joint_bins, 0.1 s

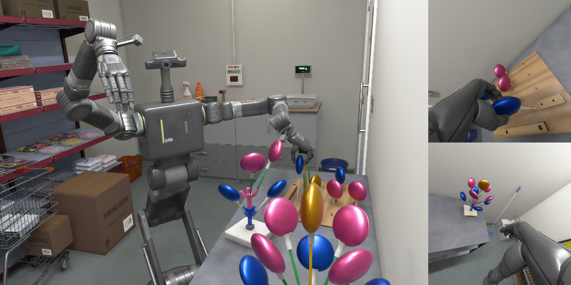R joints 126 41 -75 62 -98 102 -159, 518 -321 1409, -1 0 -100, 100 0 -1, 96, tips 15 -12 123, 21 106 124, 4 106 125, -13 107 122, -28 104 102. L joints 100 72 -100 112 59 -102 82, 399 444 1035, -28 13 -95, -63 -77 8, 28, tips 15 -24 126, 22 -68 125, 5 -67 124, -10 -40 66, -22 -39 60. Torso joints 350. Base. Camera 1467 -534 1547, -85 44 -28, 47 88 -6

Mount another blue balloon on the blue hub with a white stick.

128 128 128 128 128 128 128 255 128 128 128 128 128 128 128 128 128 128 128 128 128 128 128 129 125 134 123 144 123 141 35 128 128 128 128 128 128 128 128 128 128 128 128 128 128 128 128 128 128 128
